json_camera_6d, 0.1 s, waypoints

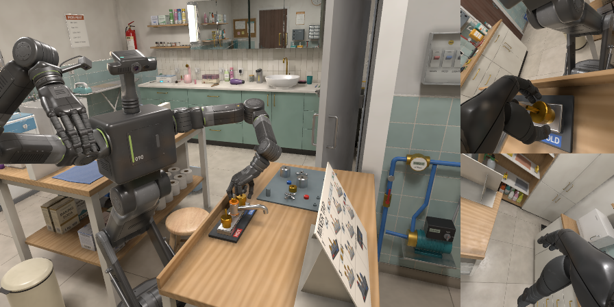R -356 -26 742, 4 93 37, 72 23 -65, 96, tips 15 -12 123, 21 106 124, 4 106 125, -13 107 122, -28 104 102. L 44 172 1253, 0 94 35, 98 -7 19, 50, tips 15 -14 124, 23 -79 125, 6 -79 126, -10 -40 65, -22 -40 57. Base. Camera 703, -4 -93 -37
{"right": {"position": [-0.356, -0.026, 0.742], "rotation": [0.691, -0.296, 0.660, 0.722, 0.233, -0.651], "gripper": 0.096, "thumb": [0.015, -0.012, 0.123], "index": [0.021, 0.106, 0.124], "middle": [0.004, 0.106, 0.125], "ring": [-0.013, 0.107, 0.122], "little": [-0.028, 0.104, 0.102]}, "left": {"position": [0.044, 0.172, 1.253], "rotation": [-0.201, -0.347, 0.916, 0.980, -0.070, 0.188], "gripper": 0.050, "thumb": [0.015, -0.014, 0.124], "index": [0.023, -0.079, 0.125], "middle": [0.006, -0.079, 0.126], "ring": [-0.010, -0.040, 0.065], "little": [-0.022, -0.040, 0.057]}, "base": [0.000, 0.000, 0.000]}

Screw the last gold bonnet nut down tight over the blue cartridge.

{"right": {"position": [-0.357, -0.026, 0.743], "rotation": [0.691, -0.295, 0.660, 0.722, 0.233, -0.652], "gripper": 0.096, "thumb": [0.015, -0.012, 0.123], "index": [0.021, 0.106, 0.124], "middle": [0.004, 0.106, 0.125], "ring": [-0.013, 0.107, 0.122], "little": [-0.028, 0.104, 0.102]}, "left": {"position": [0.044, 0.172, 1.252], "rotation": [-0.776, -0.187, 0.602, 0.630, -0.270, 0.728], "gripper": 0.050, "thumb": [0.015, -0.014, 0.124], "index": [0.024, -0.079, 0.125], "middle": [0.006, -0.079, 0.126], "ring": [-0.010, -0.040, 0.066], "little": [-0.021, -0.039, 0.059]}, "base": [0.000, 0.000, 0.000]}
